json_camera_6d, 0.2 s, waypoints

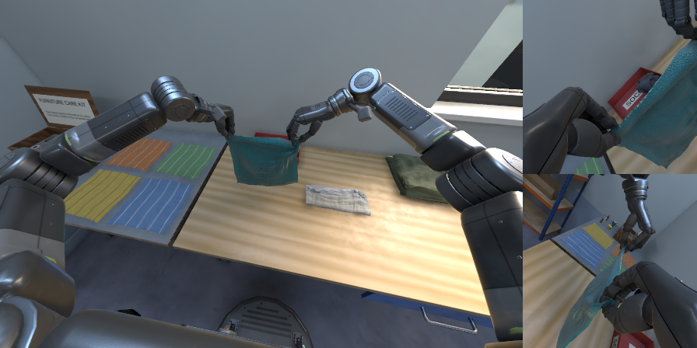R 115 -103 559, -24 65 72, -97 -22 -12, 0, tips 14 45 122, 23 56 125, 4 56 125, -12 50 122, -28 52 109. L -107 -132 583, 11 54 83, -48 77 -43, 0, tips 15 -39 125, 21 -53 126, 2 -48 126, -13 -47 121, -27 -49 110. Base. Head 9 46. Camera 1441, 0 -69 -72
{"right": {"position": [0.115, -0.103, 0.559], "rotation": [-0.079, 0.724, -0.685, -0.968, -0.220, -0.121], "gripper": 0.000, "thumb": [0.014, 0.045, 0.122], "index": [0.023, 0.056, 0.125], "middle": [0.004, 0.056, 0.125], "ring": [-0.012, 0.050, 0.122], "little": [-0.028, 0.052, 0.109]}, "left": {"position": [-0.107, -0.132, 0.583], "rotation": [0.873, 0.350, -0.339, -0.475, 0.765, -0.435], "gripper": 0.000, "thumb": [0.015, -0.039, 0.125], "index": [0.021, -0.053, 0.126], "middle": [0.002, -0.048, 0.126], "ring": [-0.013, -0.047, 0.121], "little": [-0.027, -0.049, 0.110]}, "base": [0.000, 0.000, 0.000], "head": [0.158, 0.800]}

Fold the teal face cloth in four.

{"right": {"position": [0.111, -0.098, 0.579], "rotation": [-0.102, 0.721, -0.685, -0.966, -0.236, -0.105], "gripper": 0.000, "thumb": [0.019, 0.071, 0.108], "index": [0.020, 0.037, 0.117], "middle": [0.004, 0.047, 0.120], "ring": [-0.012, 0.051, 0.122], "little": [-0.028, 0.052, 0.109]}, "left": {"position": [-0.110, -0.133, 0.594], "rotation": [0.873, 0.350, -0.339, -0.475, 0.765, -0.435], "gripper": 0.000, "thumb": [0.020, -0.077, 0.105], "index": [0.019, -0.029, 0.115], "middle": [0.005, -0.039, 0.120], "ring": [-0.013, -0.047, 0.121], "little": [-0.027, -0.049, 0.110]}, "base": [0.000, 0.000, 0.000], "head": [0.158, 0.799]}
